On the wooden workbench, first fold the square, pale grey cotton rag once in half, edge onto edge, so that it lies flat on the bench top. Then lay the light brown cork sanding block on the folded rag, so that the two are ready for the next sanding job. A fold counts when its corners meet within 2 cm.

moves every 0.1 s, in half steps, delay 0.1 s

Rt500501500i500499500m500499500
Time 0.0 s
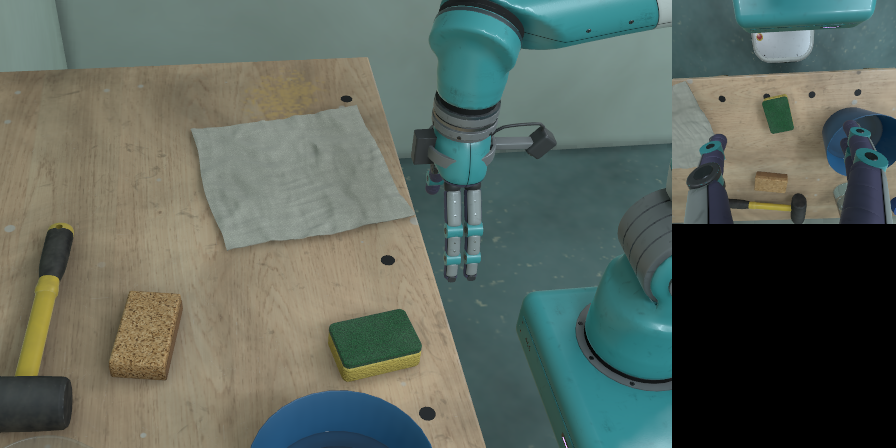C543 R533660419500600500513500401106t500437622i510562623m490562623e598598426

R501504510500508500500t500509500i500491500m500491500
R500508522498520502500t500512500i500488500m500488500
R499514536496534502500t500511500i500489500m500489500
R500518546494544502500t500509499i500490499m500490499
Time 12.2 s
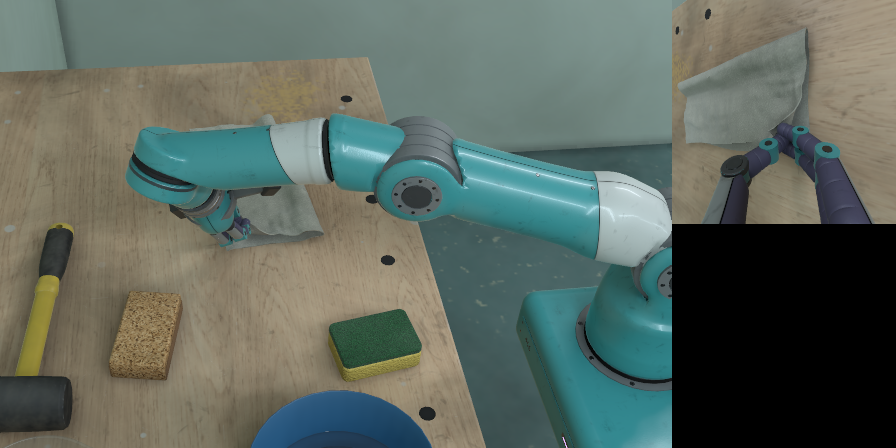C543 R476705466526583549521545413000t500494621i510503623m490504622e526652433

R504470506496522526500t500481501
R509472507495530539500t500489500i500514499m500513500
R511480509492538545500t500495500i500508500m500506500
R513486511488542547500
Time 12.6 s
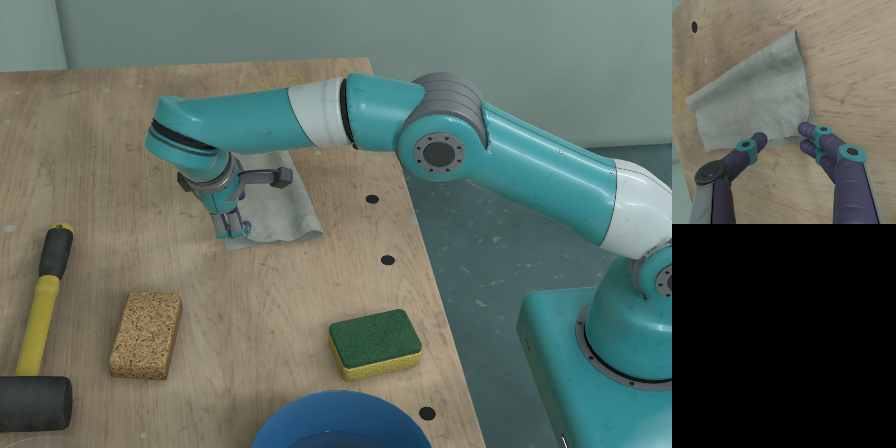C543 R477700468514590542492543410033t500475622i510522623m490524623e533636435

R511492513486542547500
R511496513483542543500
R511498511483538539500
R509500511485534533500
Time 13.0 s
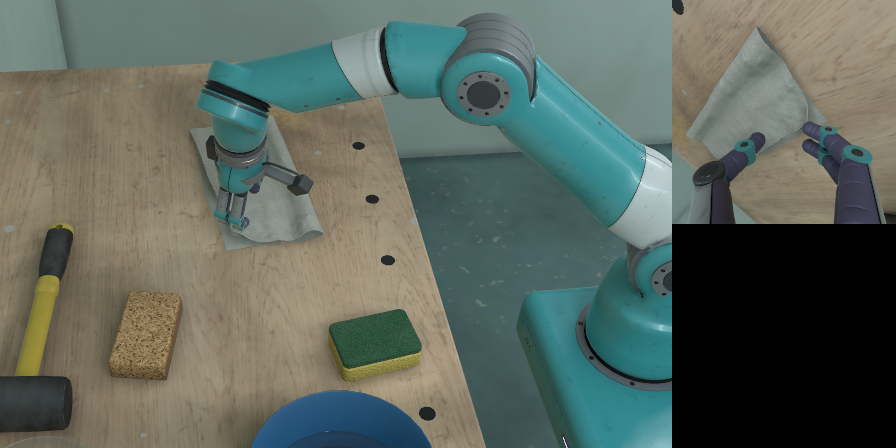C543 R479699470497595531457527414035t500475622i510524623m490524623e540626438

R509500509486528527500
R507500508488522521500
R504500504493514513500
hold
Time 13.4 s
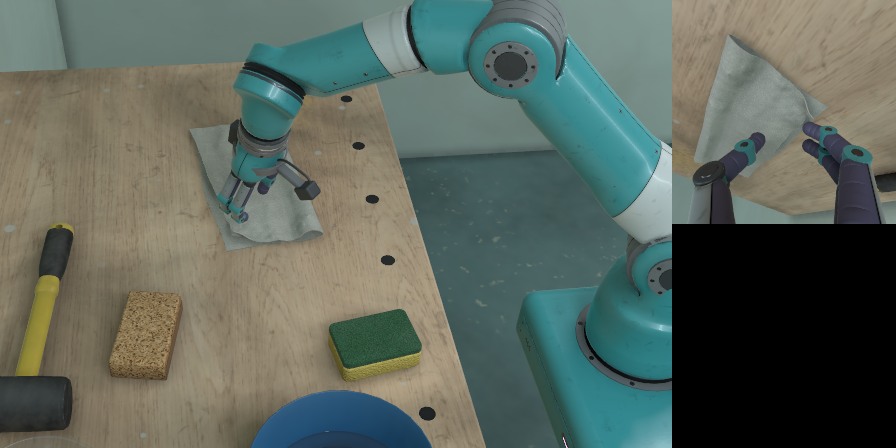C543 R480699471484596524437509423035t500475622i510524623m490524623e547619441

hold
hold
R499500516502492498500
R499502532504484498500
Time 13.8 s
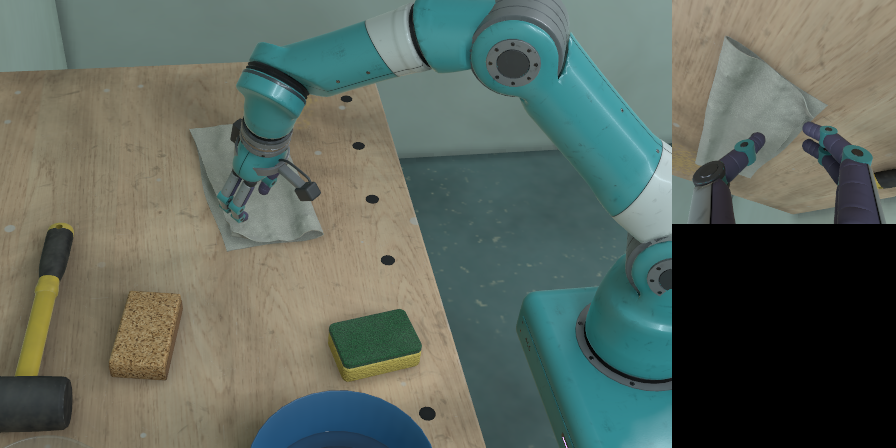C543 R480699472484596524438510422035t500475622i510524623m490524623e547619441

R497508542504480498500
R497514544504480498500
R499528538504484500500
R498538524502488500500
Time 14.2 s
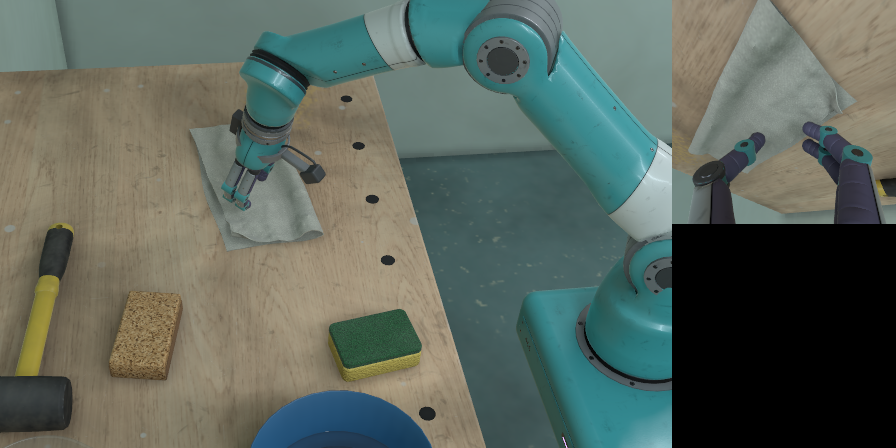C543 R480702481482595525450513414035t500475622i510524623m490524623e546622446

R494534494
R488522469
R486510455
R486504453496500502500
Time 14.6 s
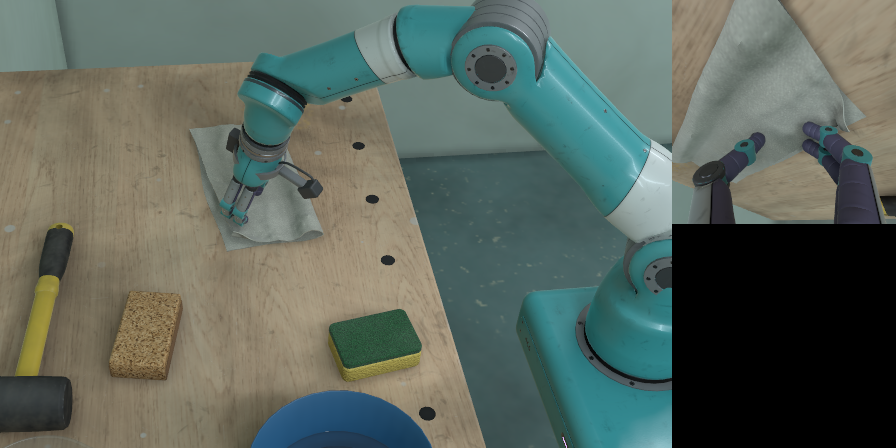C543 R478707477482595524452513413035t500475622i510524623m490524623e544624444

R487504463486500505500
R490508473478500506500
R495512488476500506500
R498512496479500508500
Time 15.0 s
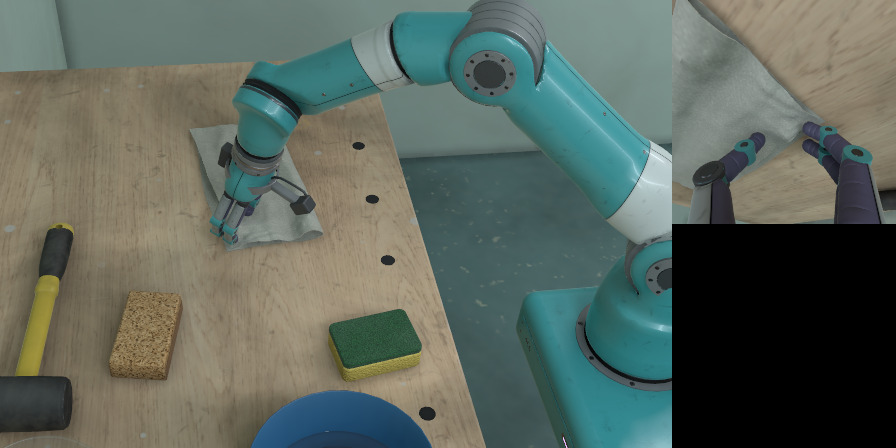C543 R475709470478597512452500412035t500475622i510524623m490524623e544624445

R500508500
hold
R500504500i500502500
Ri500503500
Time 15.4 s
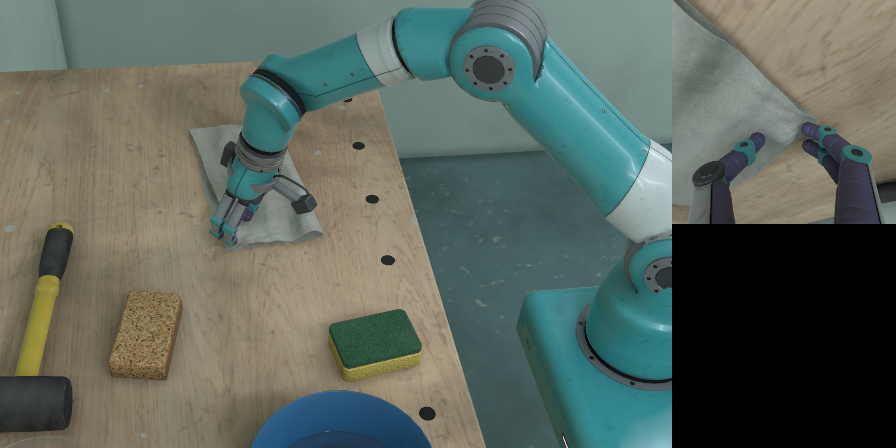C543 R475709470476597507452494413035t500474622i510523623m490524623e544624446

R500504502498500500500t500504500i500497500m500496500
R502504504498502500500t500505500m500495500
R502504506498506500500
R503504508498508500500t500504500i500496500m500495500
R503506508498508500500t500504500i500496500
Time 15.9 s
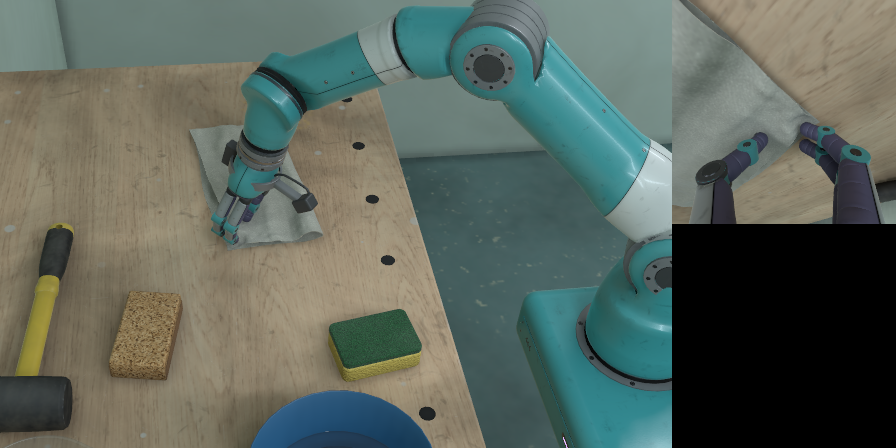C543 R476709471476597506450493414027t500479622i510521623m490520623e544624447

R502506506498508500500t500504499m500497499
R502504504t500509497i500493498m500493498
R500494502t500513496i500490498m500490497
R500484500i500491498
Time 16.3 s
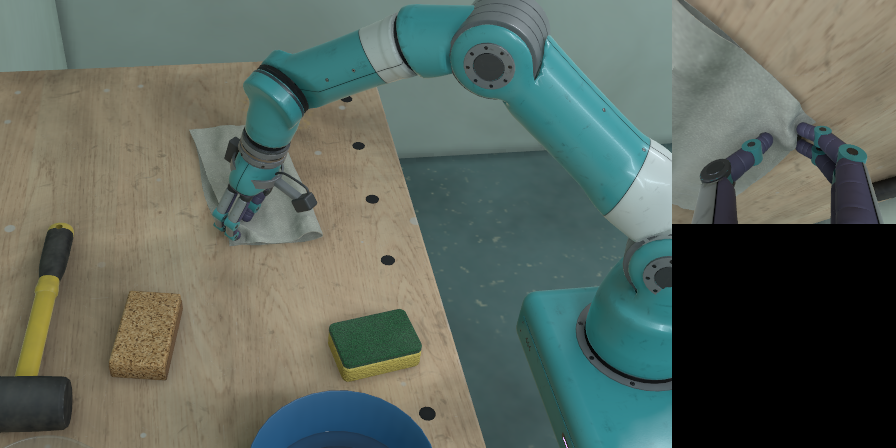C543 R476710472476597506446492416016t500485620i510517622m490515622e545624447

R498472502t500494503i500502502m500504502
R496466502
R492464505i500506502
R492476505
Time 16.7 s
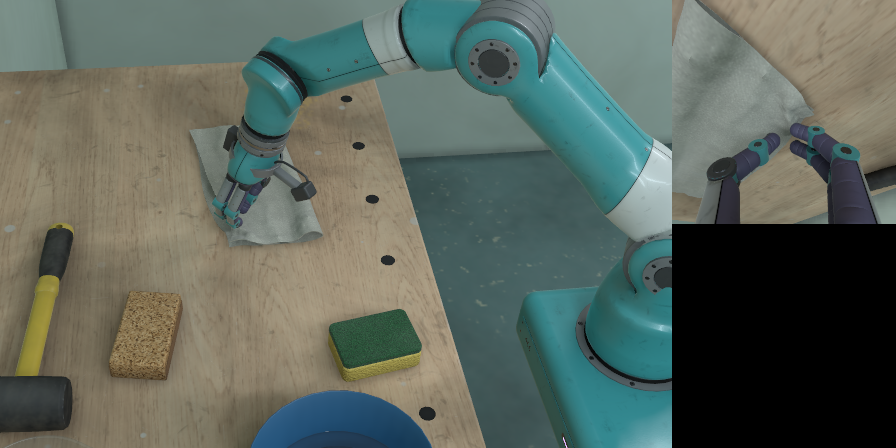C543 R476704473476597506446492416016t500484622i510515623m490515623e546623447

hold
hold
R489484509
R479472516
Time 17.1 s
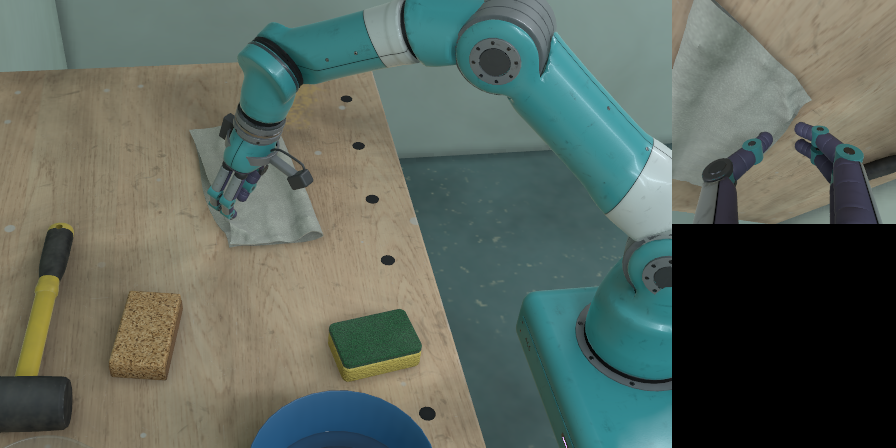C543 R475701473476597506446492416021t500482622i510517623m490517623e545623447

R483480511
R492492505500502500500
hold
hold
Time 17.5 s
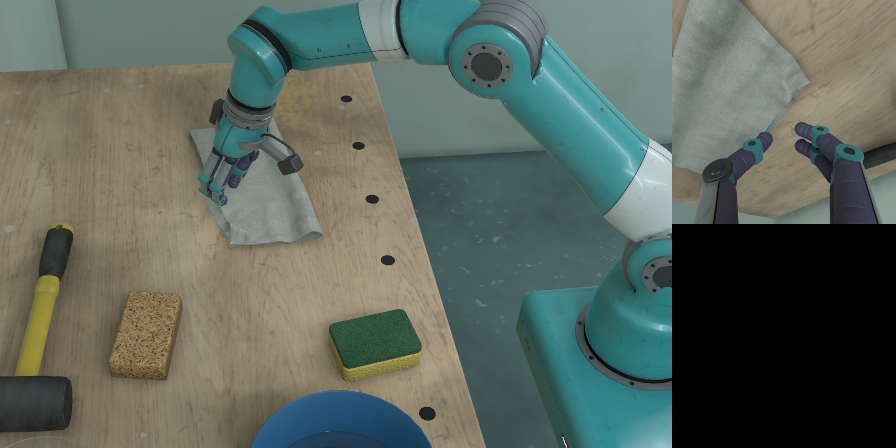C543 R472697475476597507445492417021t500482622i510517623m490517623e544625448

R499488490496506500500t500496500i500504500m500504500
R496476476494512498500t500488500i500512500m500512500
R489476459490522499500t500480500i500520500m500520500
R479484443488532499500t500475500i500526500m500526500
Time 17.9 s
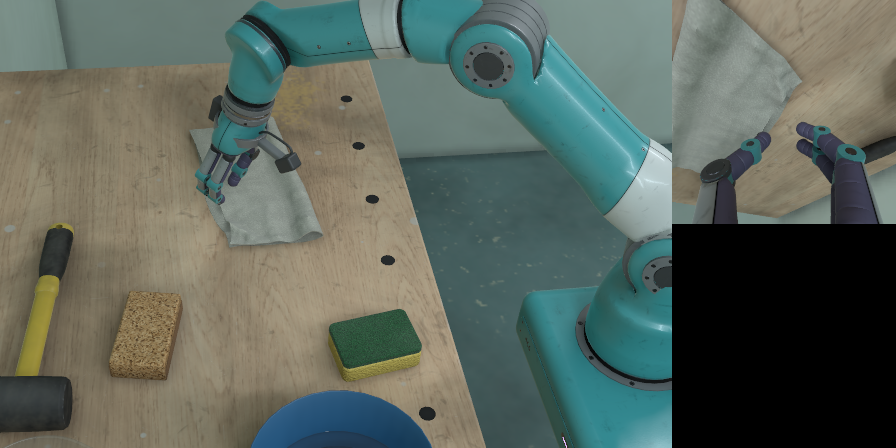C543 R471694472477597505440490421033t500476623i510523623m490523624e544624446

R472490428484542497500t500477500i500523500m500523500
R469494416482550497500t500485499m500516499
R467498410480554496500i500508499
R467498406480556496500
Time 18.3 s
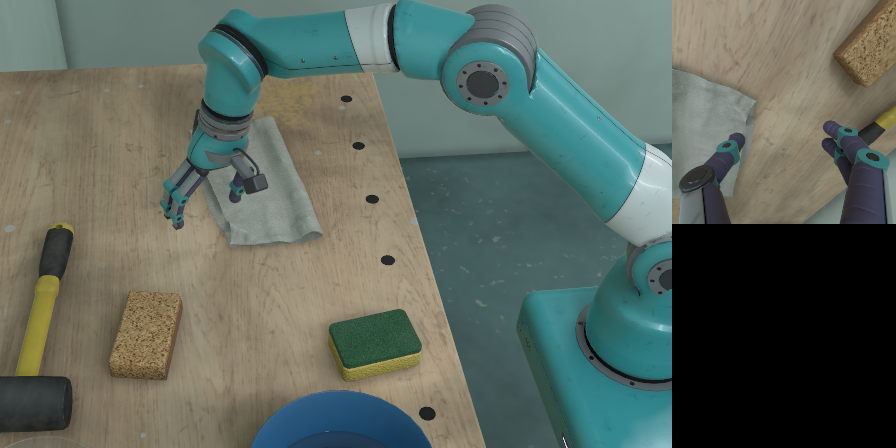C543 R465692456479598501418483445081t500451623i510547624m490547624e539628439

R467500408480556496500
R469504412481552493500
R474506422483546493500
R477508432486540495500
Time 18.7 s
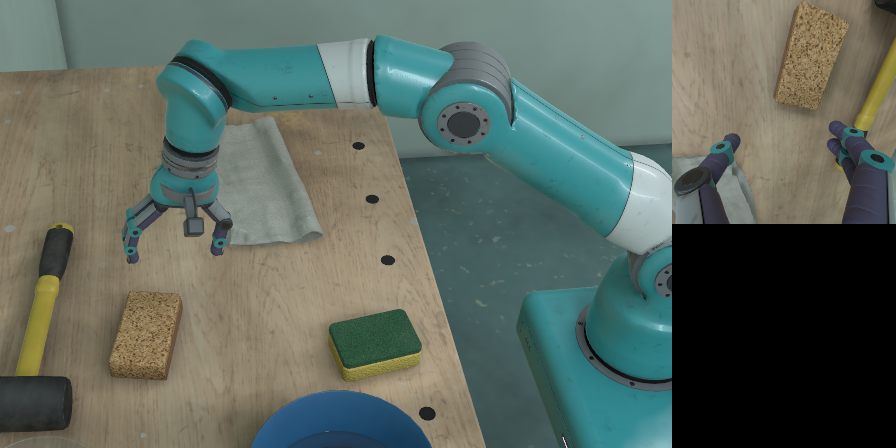C543 R459693437483598495403482483084t500450622i510549623m490549623e533636432

R482508445488532497500
R485510459492526497500
R492508479496514498500
R497504492
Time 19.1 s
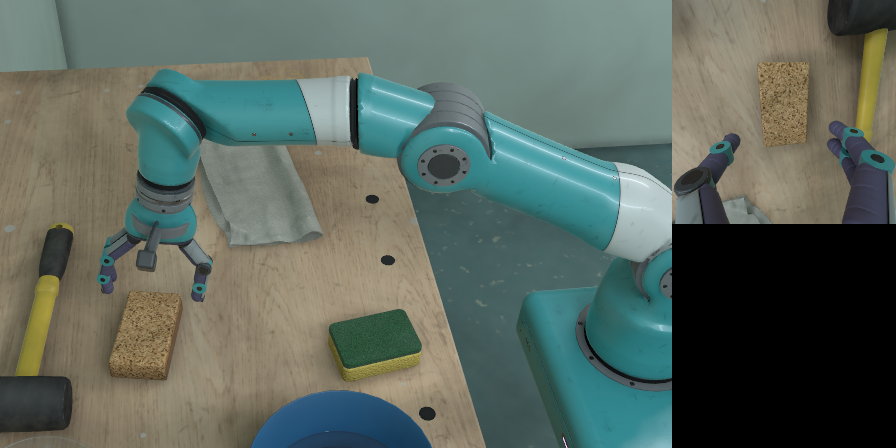C543 R455695426484598492401485507085t500450622i510549623m490549623e530642429

R500498500498500500500
hold
hold
R498514496t500504500i500496500m500496500
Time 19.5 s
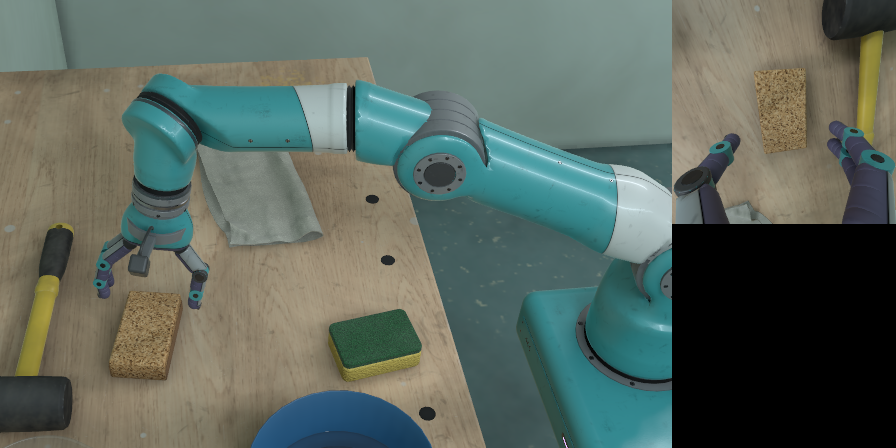C543 R455695426484598491401485508085t500450622i510549623m490549623e529643429

R495528490t500507501i500496501m500496501
R493538489t500503500i500497500m500497500
R493540491t500505501i500497501m500497501
R493538492t500509500i500493500m500493500
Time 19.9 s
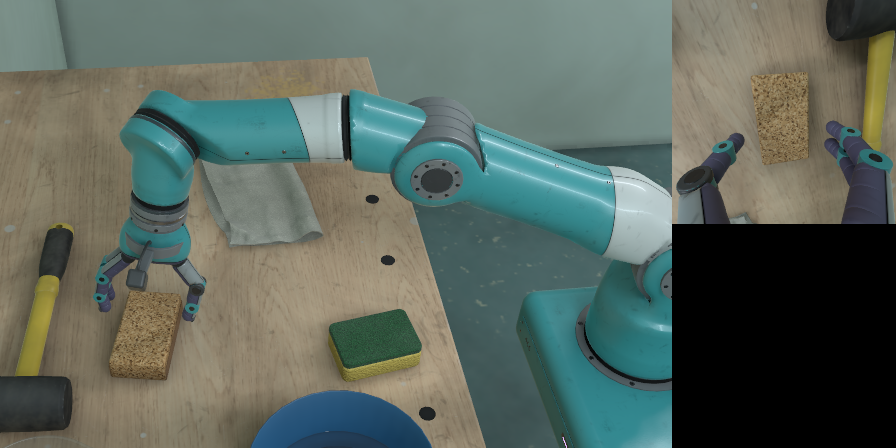C543 R454701424484598491401485507077t500455622i510546623m490546623e528645428

R494534494t500499500i500499500m500499500
R496528498t500501500i500497500m500497500
R498520500t500494500i500503500m500503500
R498510500
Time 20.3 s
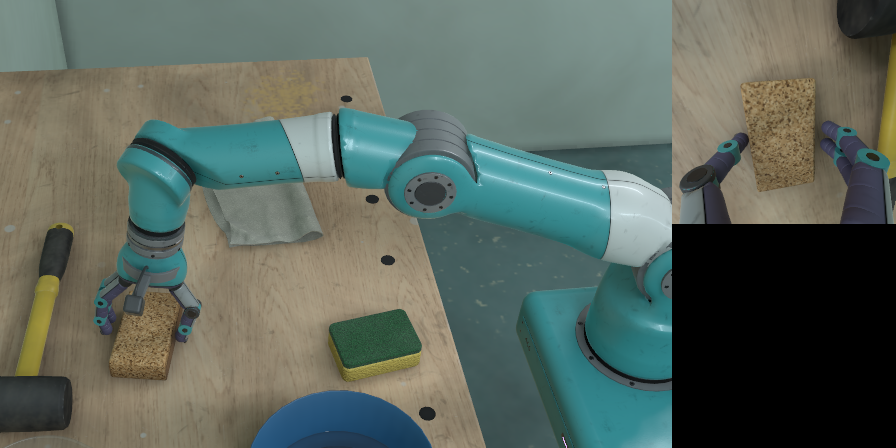C543 R453707423484598491401485507071t500457623i510542623m490543624e527648427

hold
R500500500
hold
hold
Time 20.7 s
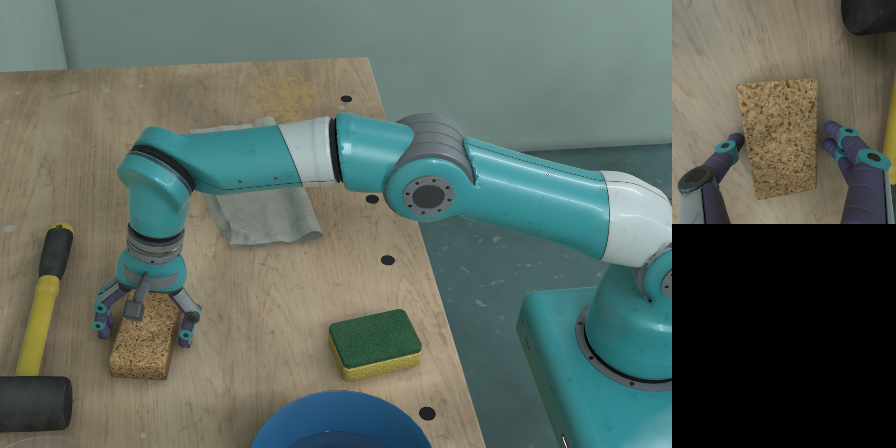C543 R453708423484598491401485507076t500454623i510545624m490545624e527648427

Rt500505500i500497500m500497500
Rt500506500i500496500m500496500
hold
Ri500496500m500496500
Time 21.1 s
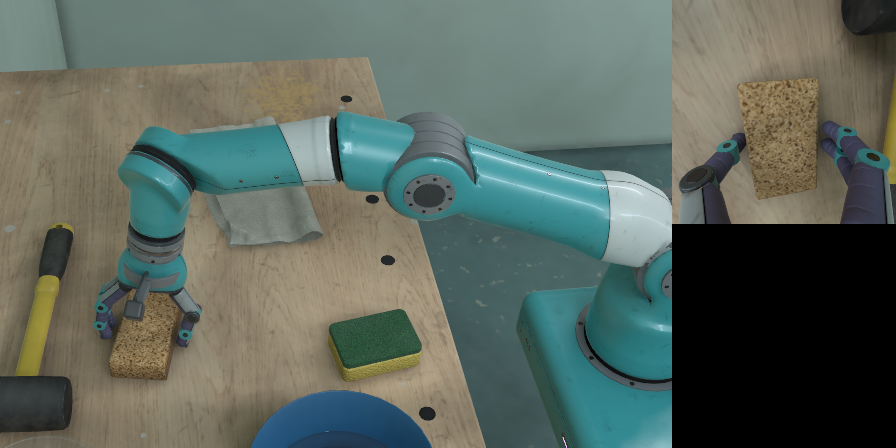C543 R453708423484598491401485507068t500459623i510541623m490541624e527648427

Ri500496500m500496500
Ri500496500m500496500
Rt500502500i500496500m500496500
Ri500496500m500496500
Rt500503500i500495500m500495500
hold
Rt500498500i500500499m500499500
Rt500506499i500496499m500496499
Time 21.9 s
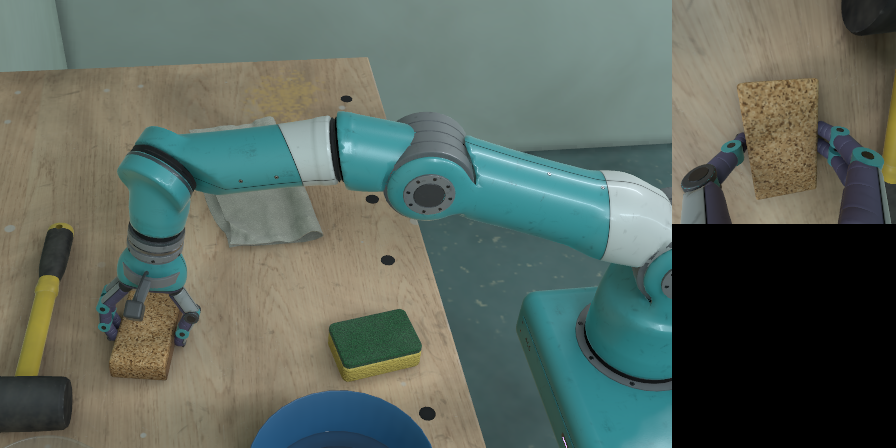C543 R453708423484598491401485507061t500460623i510535623m490535624e527648427

Rt500514499i500491499m500491499
Rt500520497i500487499m500487498
hold
Rt500519497i500484498m500485498
Rm500484498
hold
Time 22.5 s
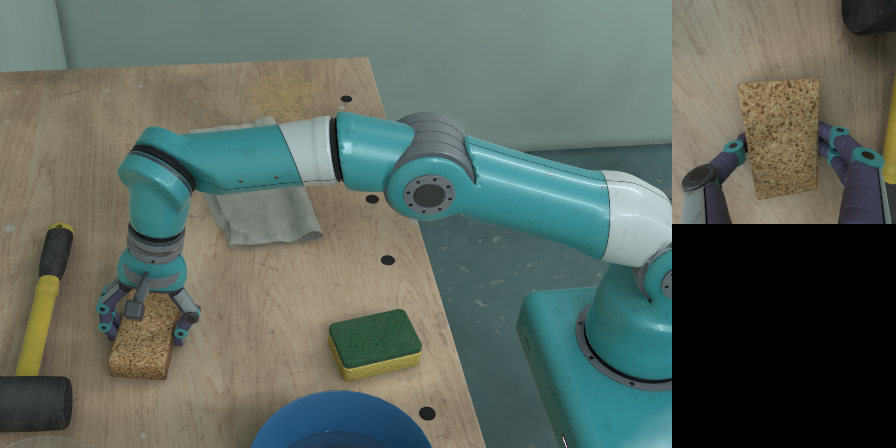C543 R453708423484598491401485507057t500463622i510534623m490534623e527648427

hold
R500486502
R502470506500498500500
R505462518
R510460529500498500500
R515462543500496500500
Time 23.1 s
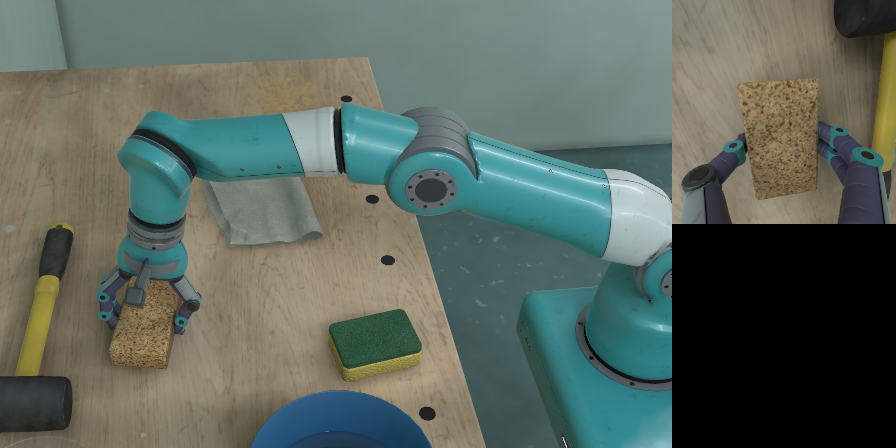C543 R453702426484598491401485506057t500463622i510534623m490534623e528645429

R519468557500496500500
R524474570500494500500
R526480580502494500500
R531484590502494498500
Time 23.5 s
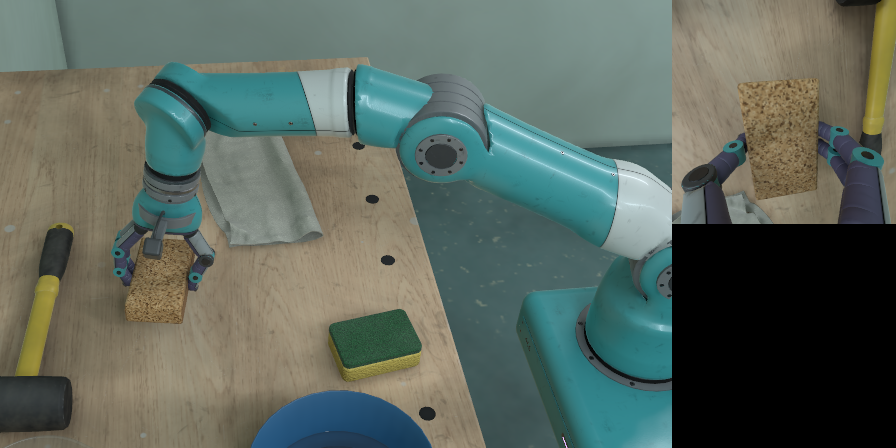C543 R458696438484598490401485503057t500463622i510534623m490534623e532638436

R531488594500494498500
R532494598500492500500
R532498598500492500500
R534500598500492500500
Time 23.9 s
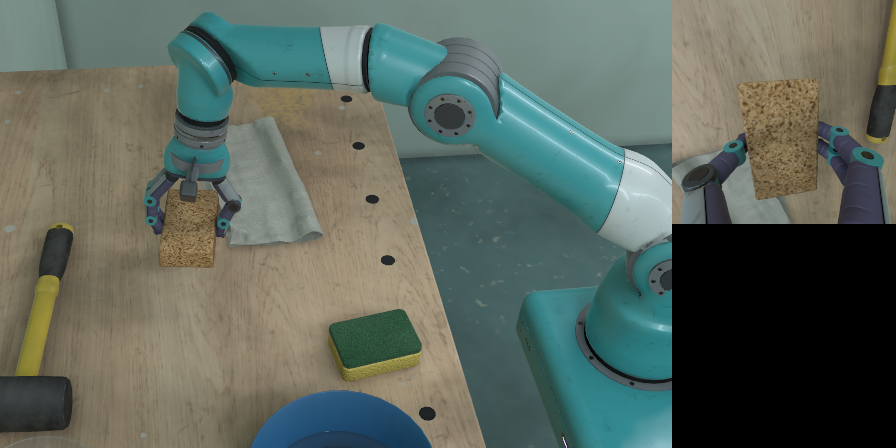C543 R464694458485598489401485498057t500463622i510534623m490534623e536635447

R534504598502492500500
R531508594502492500500
R529512590500494498500
R526518580500494498500
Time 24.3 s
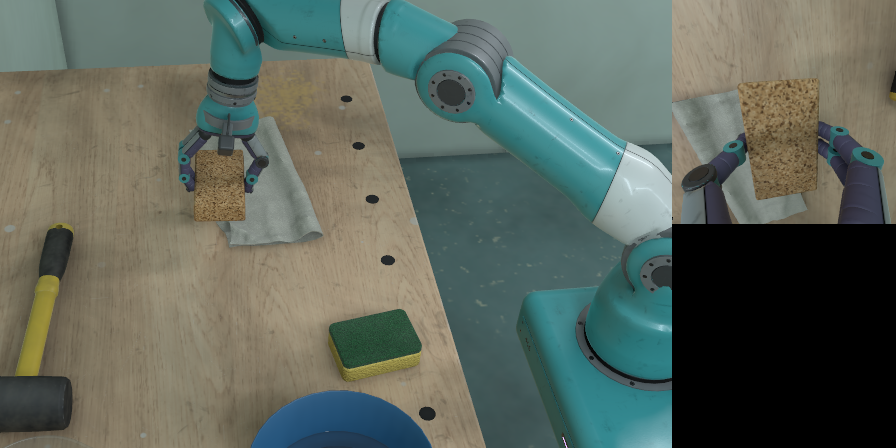C543 R471695479486598489402485492057t500463622i510534623m490534623e538639457

R524524570500494500500
R521528559502496500500
R516532549502496500500
R511534533
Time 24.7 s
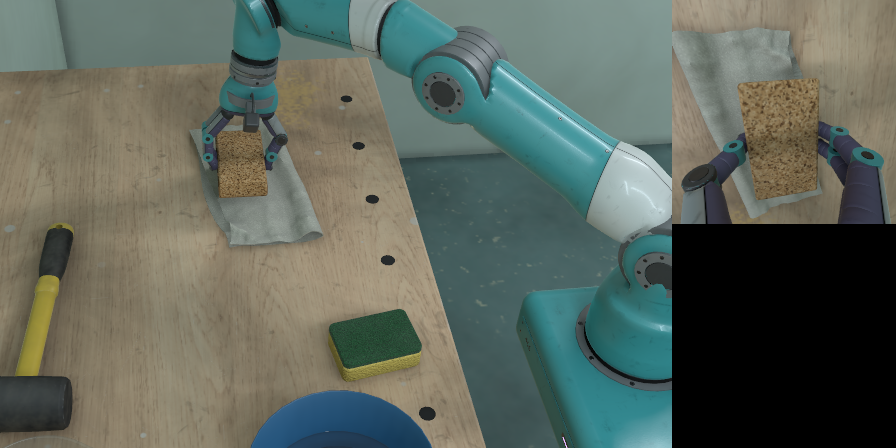C543 R476700493486598488402485488057t500463622i510534623m490534623e539646465

R506532522
R503528512
R500522506
R500514502
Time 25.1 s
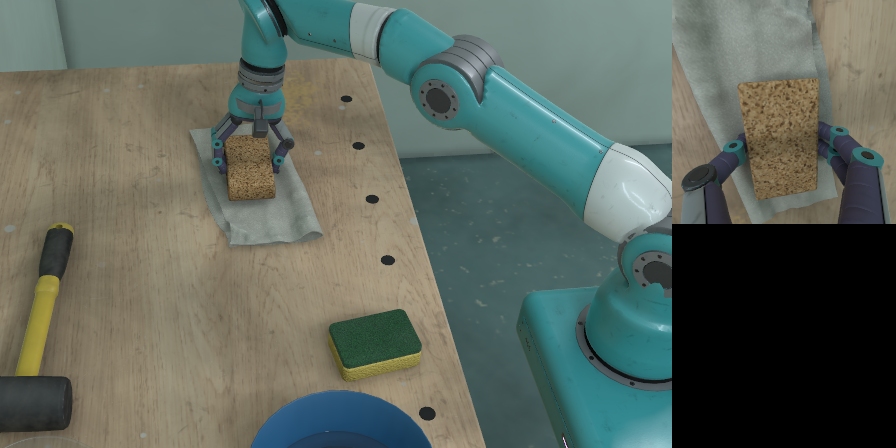C543 R477707497487598488402485487057t500463622i510534623m490534623e539649467

R500504500
hold
hold
Rt500514499i500488499m500488499
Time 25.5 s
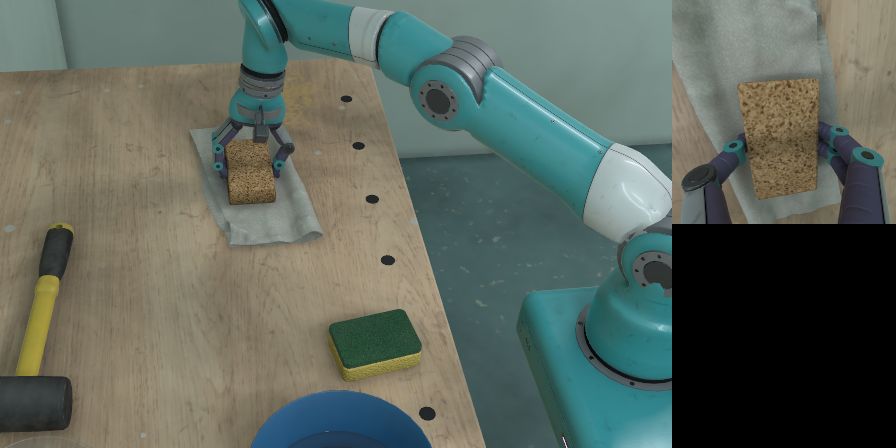C543 R477708497487598488402485487059t500461622i510535623m490535623e539649467

Rt500505500i500496500m500496500
Rt500499500i500501500m500501500
Rt500498500i500502500m500502500
Rt500497500i500503500m500503500
Rt500496500i500504500m500504500
Rt500491500i500511500m500511500
Rt500493500
